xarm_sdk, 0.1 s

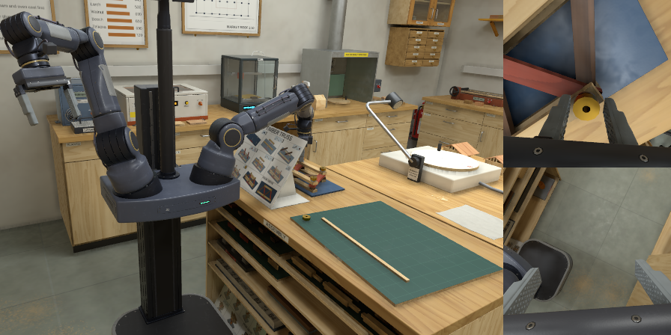R 255 -389 441, 35 20 -91, 50 -86 0, 110. L -118 719 75, 0 1 -100, -76 65 0, 38. Base. Camera 1359 -485 675, -80 50 -33, 51 86 4
right.set_servo_cartesian([254.8, -388.5, 440.6, 179.8, -24.0, 30.3])
right.set_gripper_position(850)
left.set_servo_cartesian([-117.7, 718.7, 74.8, 179.9, 0.4, -130.8])
left.set_gripper_position(295)
base.move(0.0, 0.0, 0.0)

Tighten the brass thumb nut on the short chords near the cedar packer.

right.set_servo_cartesian([254.7, -388.6, 440.6, 179.9, -24.0, 30.3])
left.set_servo_cartesian([-118.0, 718.6, 73.8, 180.2, 0.2, -104.1])
base.move(-0.2, 0.0, 0.0)
